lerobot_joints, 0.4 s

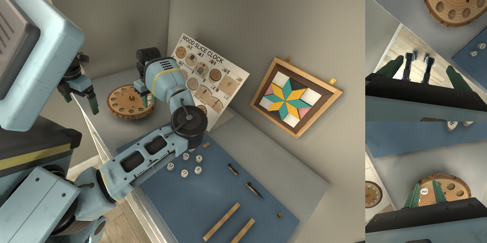R joints 142 34 -91 90 -78 97 -11, 570 -170 91, 0 0 -100, -93 37 0, 33. L joints 148 10 -76 107 -66 100 -78, 370 -17 161, 0 0 -100, 0 -100 0, 110. Torso joints 226. Base. Camera 62 -487 624, 66 20 -73, 41 -91 12
{"right_j1.pos": 142.5, "right_j2.pos": 33.6, "right_j3.pos": -91.1, "right_j4.pos": 90.3, "right_j5.pos": -77.8, "right_j6.pos": 96.8, "right_j7.pos": -10.9, "right_grip.pos": 30, "left_j1.pos": 147.7, "left_j2.pos": 10.1, "left_j3.pos": -75.6, "left_j4.pos": 107.4, "left_j5.pos": -65.6, "left_j6.pos": 100.2, "left_j7.pos": -78.0, "left_grip.pos": 100, "t1.pos": 225.7, "forward.pos": 0.0, "left.pos": 0.0, "turn_left.pos": 0.0}

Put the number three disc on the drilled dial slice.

{"right_j1.pos": 142.2, "right_j2.pos": 47.5, "right_j3.pos": -88.8, "right_j4.pos": 106.0, "right_j5.pos": -77.1, "right_j6.pos": 98.6, "right_j7.pos": -41.3, "right_grip.pos": 30, "left_j1.pos": 147.8, "left_j2.pos": 10.1, "left_j3.pos": -75.6, "left_j4.pos": 107.4, "left_j5.pos": -65.5, "left_j6.pos": 100.3, "left_j7.pos": -77.9, "left_grip.pos": 100, "t1.pos": 225.2, "forward.pos": -0.1, "left.pos": -0.1, "turn_left.pos": 0.0}
